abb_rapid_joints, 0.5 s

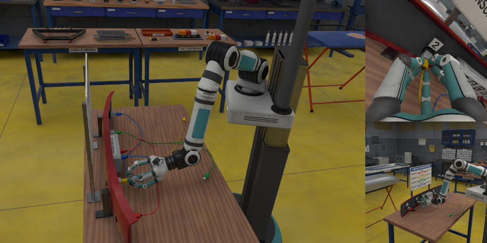R joints -58 61 104 43 -60 97, 537 480 83, 90 31 -31, 23 -93 -29, 24, tips 0 -20 147, 19 -6 147, 12 16 147, -12 17 147, -20 -7 147. Torso joints 786. Base. Camera 311 1441 910, 4 -87 -50, -99 -8 7
MoveAbsJ [-57.8,60.6,104.0,42.9,-60.4,97.1], vmax, fine, tool0;
g_MoveTo 24.3;
Set_thumb [0.0,-19.5,146.8];
Set_index [19.3,-6.4,146.6];
Set_middle [12.0,16.1,147.1];
Set_ring [-12.3,16.7,146.8];
Set_little [-19.9,-6.6,146.7];
Set_torso [786.2];
Set_base [0.0,0.0,0.0];

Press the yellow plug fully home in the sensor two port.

MoveAbsJ [-57.2,61.2,102.8,42.5,-59.8,96.7], vmax, fine, tool0;
g_MoveTo 22.2;
Set_thumb [0.0,-19.3,147.3];
Set_index [17.7,-6.2,146.3];
Set_middle [10.7,15.7,146.9];
Set_ring [-10.9,15.3,146.4];
Set_little [-18.3,-6.4,146.4];
Set_base [0.2,0.1,0.0];
